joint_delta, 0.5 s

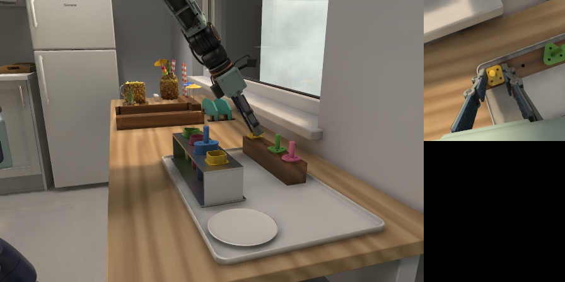R joints -6 49 -2 90 137 -20 68, 708 -13 89, 46 -22 -86, -41 -91 1, 32. Torso joints 385. Camera 64 -686 323, 57 77 -29, 81 -59 -1

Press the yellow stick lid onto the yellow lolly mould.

R502500502501498503496468
